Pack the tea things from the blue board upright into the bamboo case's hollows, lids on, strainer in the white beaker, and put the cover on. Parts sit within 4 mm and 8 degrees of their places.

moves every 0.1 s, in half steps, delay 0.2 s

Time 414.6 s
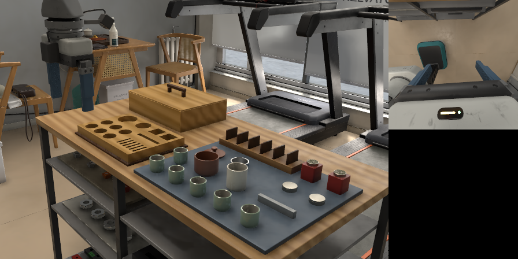C521 R445557448500600500571500429110e360468469

hold
B501500497
B503500489
B505500475
B507500460
R500500498 B509500445
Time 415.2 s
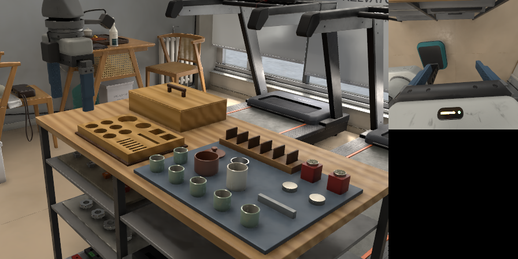C521 R445557447500600500570500428110e361468469

B512499431
R500500498 B514499418
B516498406
B517498399
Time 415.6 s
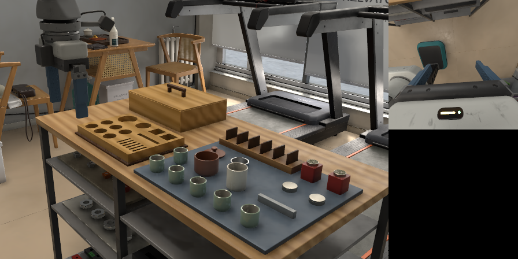C521 R446557432500600500558500418110e365468468

B518498393
R500500498500502500500 B518497388
B517497388
B516497389
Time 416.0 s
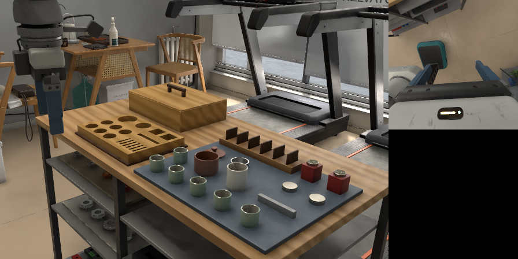C521 R441557412500600500538500407110e370468465

B518493396
B516495407
B511498417
B512493433
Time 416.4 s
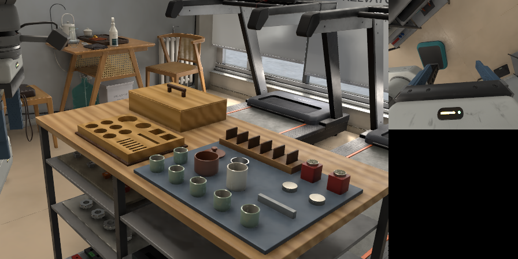C521 R432558393500600500516500401110e374468460

R511506494 B510492450
B506495464
B504494474
R500500500500498500500
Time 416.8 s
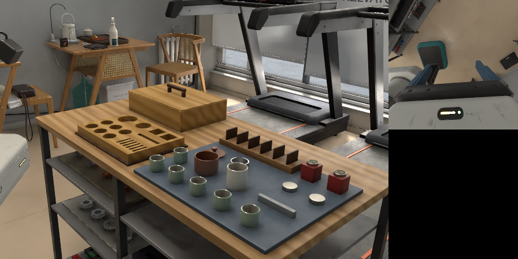C521 R423557382500600500501500400110e377468456

R506504497 B502493498
B507493509
R500498502 B512493526
R506502499 B517493546
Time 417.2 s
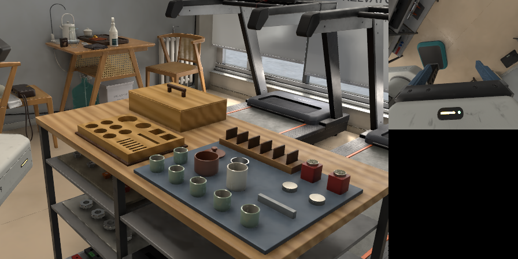C521 R423557381500600500500500400110e378468456

B522494568
B526496589
R502500502 B530497607
R503500504 B533498619
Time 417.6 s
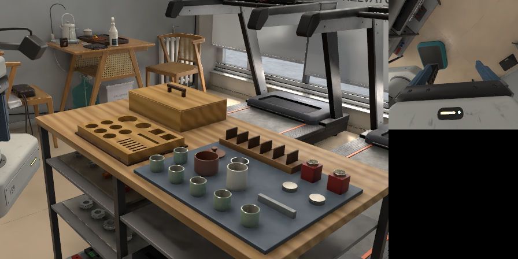C521 R438557387500600500507500400110e388468458

R503500504 B535500630
R502500502500498500500 B536502638
B537504639
B535504636
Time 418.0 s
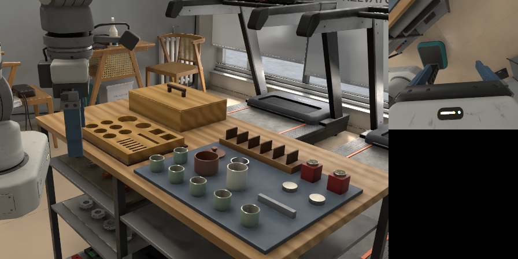C521 R473557412500600500532500405110e404468467

B533505628
B533508616
B530509597
R500500502 B523506580
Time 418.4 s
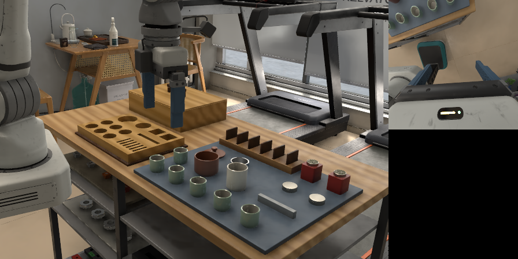C521 R500557446500600500555500417110e419468481

R495502485 B520510560
B516512534
R498498502500502500500 B508510519
B502511506
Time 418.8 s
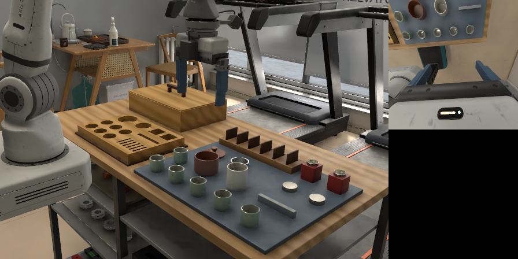C521 R511557468500600500568500426110e427468491

R497498494
R498498502
hold
hold
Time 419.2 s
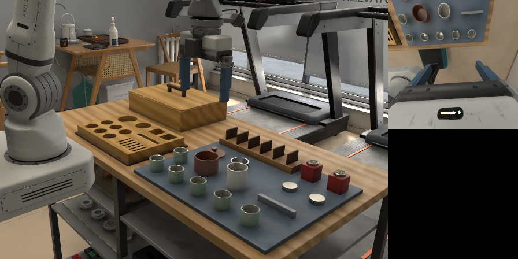C521 R511557467500600500568500427110e427468492

hold
R501512518500500500478 B500500500
R505530538
R505546560
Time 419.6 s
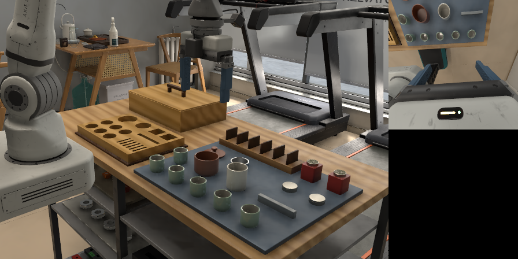C521 R512558468500600500568500427108e428468492

R507556574500502500500
R508562582
R509566584
R507568584
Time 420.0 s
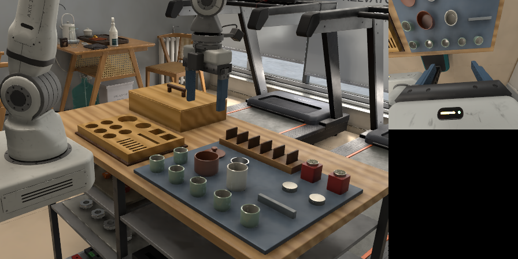C521 R513571486500600500567500426088e431469494

R507570582500502500500
R506572580
R508572580
R508574578502502500500
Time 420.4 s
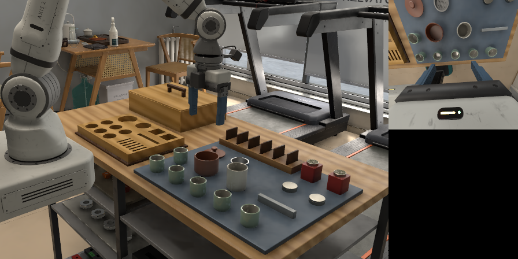C521 R515587503499600499566500425088e440472499

R507578574
R506582566
R504580556
R503568538
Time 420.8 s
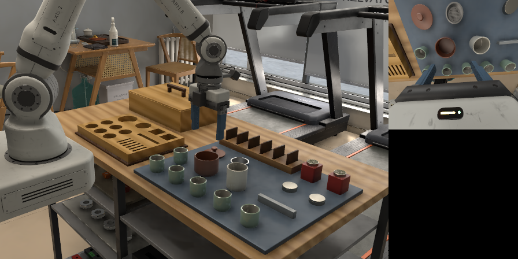C521 R516604519499600500566500425088e453477506

R502552520
R501530508
R500512500
hold
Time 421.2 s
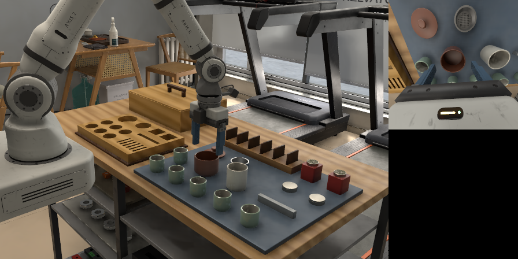C521 R517614523499600500566500425088e461483510

hold
hold
R500510502
R500524502500502498492
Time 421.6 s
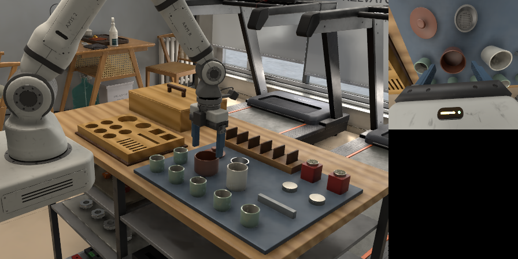C521 R517614523500600500566500425088e461483510

R500536500
R498542500
R500532500
R500520500
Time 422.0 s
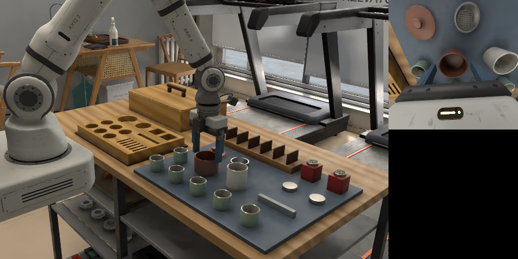C521 R517621523500600500565500424080e465486512

hold
hold
hold
R500500500500500500486
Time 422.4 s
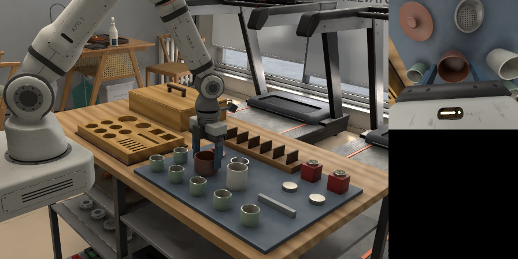C521 R517624523501600500565500424080e467488512

hold
hold
hold
hold
hold
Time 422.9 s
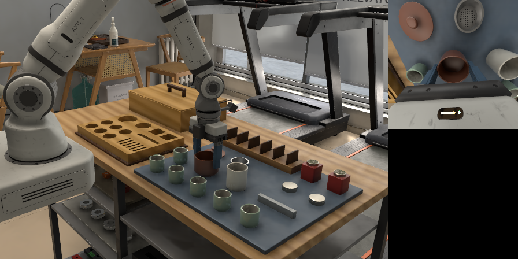C521 R517624523501600500565500424071e467488512

R500500500500500500493
R500500500500500500504
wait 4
R500482500
R500462500
R498444500
R493440507
R479450528
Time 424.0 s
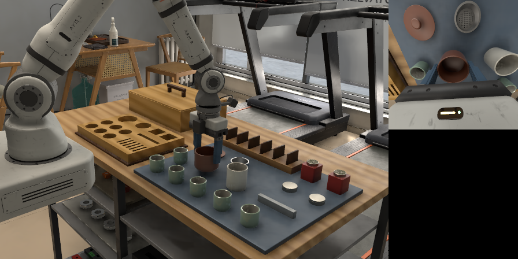C521 R517615523501600500565500424071e462484511

R462466551
R448484572
R437494582
R434498587
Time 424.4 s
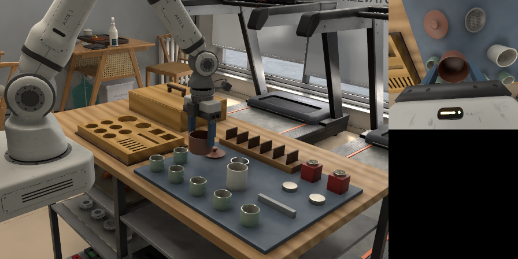C521 R509609533501600500565499424071e453479514

R435500589
R435500591
R433498589
R433498589
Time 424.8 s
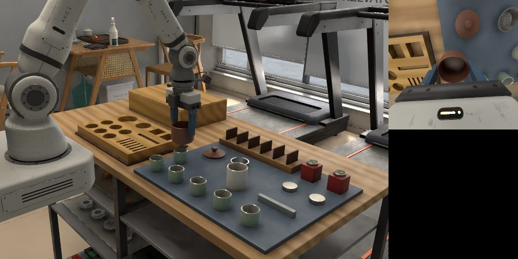C521 R494609555501600500565499424071e446477523

R435500589
R435500591
R435500591
R433498589
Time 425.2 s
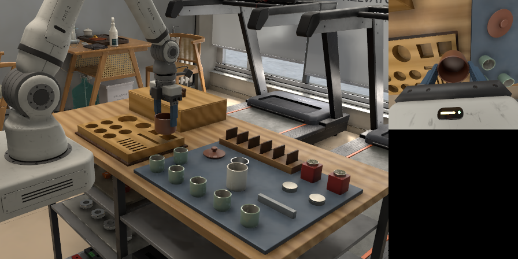C521 R479609574501600500565499424071e440478532

R433498589
R435500591
R435502591
R435502591
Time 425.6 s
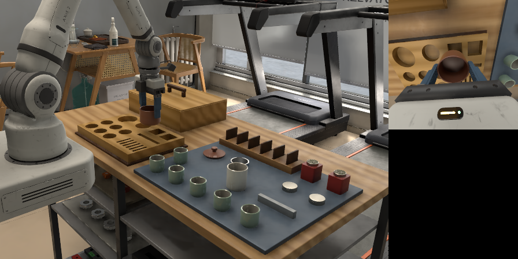C521 R467609591501600500565499424071e434480541

R435504589
R436510587
R439518582
R454526563
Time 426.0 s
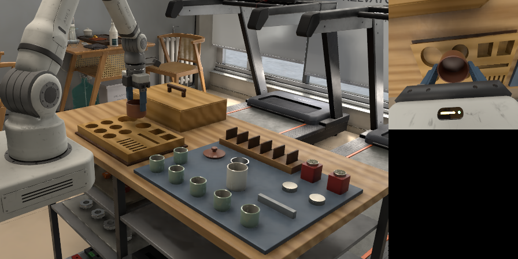C521 R451611612501600500565500424071e428484552

R471528540
R487520519
R497508505
hold
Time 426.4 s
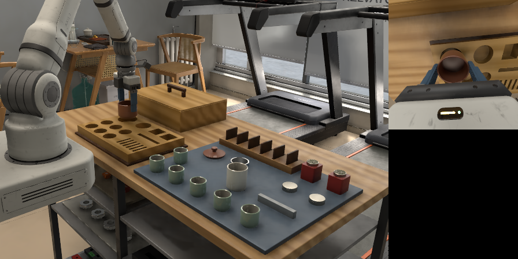C521 R445616620500600500565500424071e425489560

hold
hold
R500504500
R500508500
R500514500
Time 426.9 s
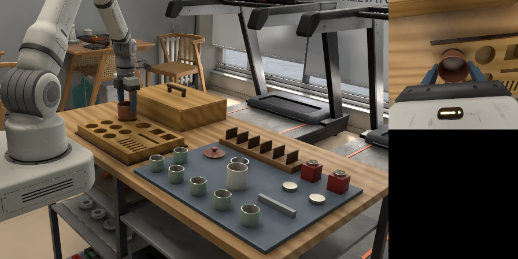C521 R445616620500600500565500424071e426490560

R500520500
R500522500
R500522500
R500518500
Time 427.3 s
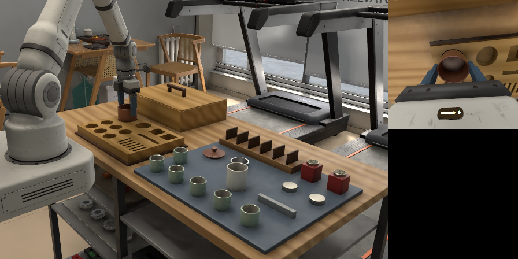C521 R445620620500600500565500424071e426492562

R500510500
hold
R500500498
hold
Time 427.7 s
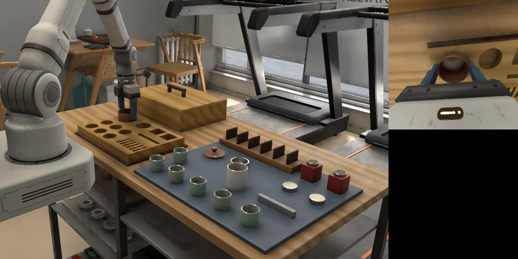C521 R445623620500600500565500424071e427493564

hold
R500500500500500500510
R500500500500500500508
hold
hold
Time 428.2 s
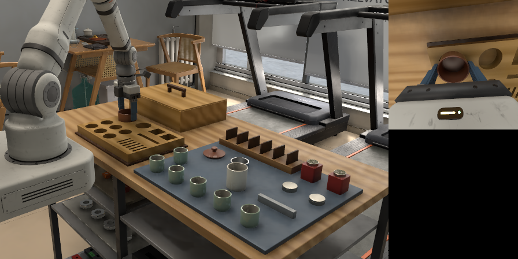C521 R445623620500600500565500424081e427493564

hold
hold
R500482500
R500464500
R500448500
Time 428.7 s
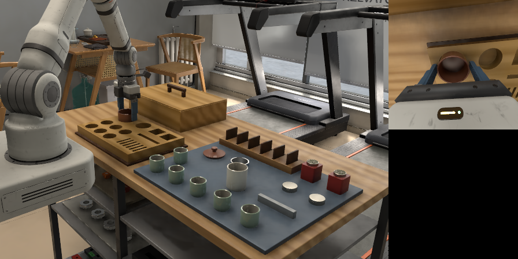C521 R446621620500600500565500424079e427493563

R501446496
R515452481
R529464460500500500493
R548476439
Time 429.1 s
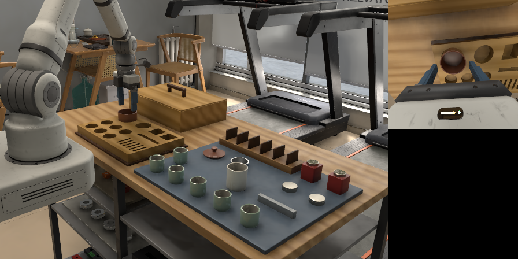C521 R448610617500600500565500424079e425487556

R559484422
R564490415
R564492415
R564496415
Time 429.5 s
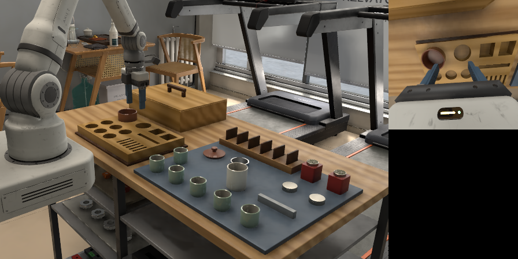C521 R459607603500600501565501424072e430481546

R566500413
R566500413
R566500415
R566498415
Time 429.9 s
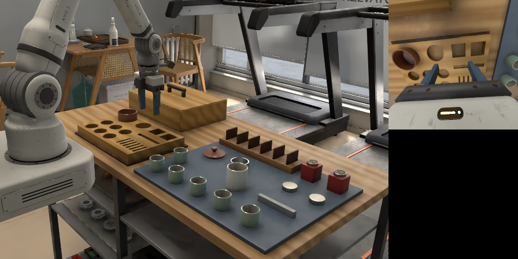C521 R473607584500600501565501424072e435478536

R566500413
R566500415
R566500415
R566500415
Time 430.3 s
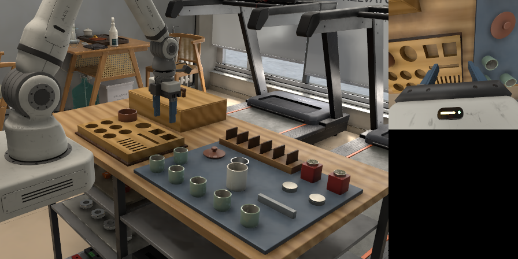C521 R487607566500600501565501424072e441477527

R566500413
R566500415
R566500415
R566500415
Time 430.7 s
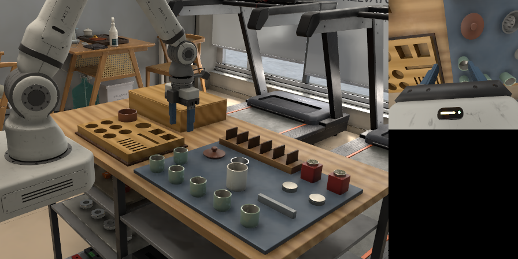C521 R501607547500600501565501424072e448477519

R566500415498500500500
R566500415
R566502415
R566502413
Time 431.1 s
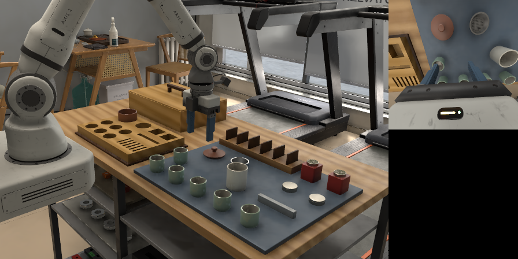C521 R515607528500600501565501424072e455480512

R566504415
R565508417
R559514422
R544520441
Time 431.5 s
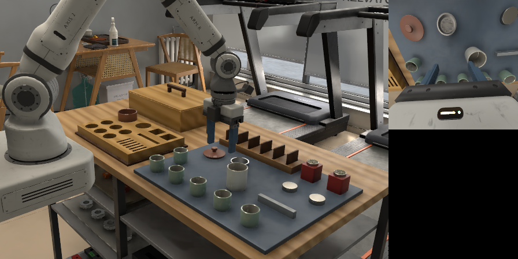C521 R529608510500600500565501424072e464484503

R530522462
R515516481
R505508493
hold
